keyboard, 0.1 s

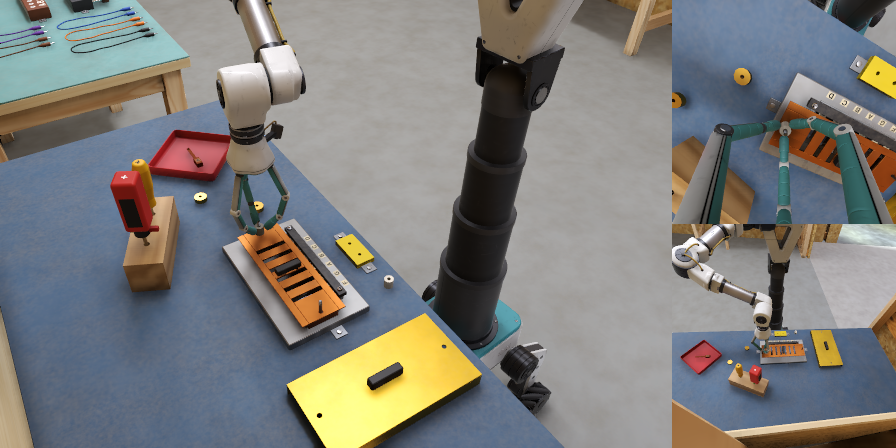R -153 755 845, 0 100 -1, 47 -1 -88, 18, tips 0 -13 199, 14 8 199, -15 9 199. Base. Camera 808, 0 67 75, 100 0 0

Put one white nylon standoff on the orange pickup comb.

> r10 w1 z9 thumb 0 -3 0
